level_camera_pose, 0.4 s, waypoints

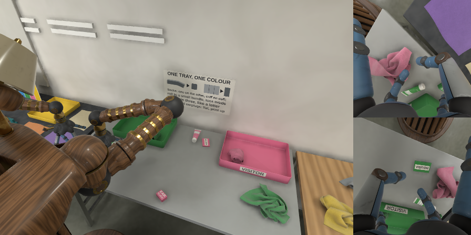R -420 924 863, 0 100 0, -70 0 71, 50, tips 0 -35 179, 146 0 157, 0 34 179, -144 0 159. L -741 982 1049, 2 100 -1, -93 2 36, 32, tips 0 27 176, 140 0 163, 0 -25 175, -144 0 159. Base. Camera 1908, 0 60 80, 100 1 0
R395731466500600500430500571050t500500500i500500500m500500500r500500500 L315746512502600499407502536032t500500500i500500500m500500500r500500500 B500500500

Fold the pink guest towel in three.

R395731466500600500429500571049t500499500m500501500r497500498 L318751511506600499402506520036t500505503i506500495m500493504r498500498 B500499500
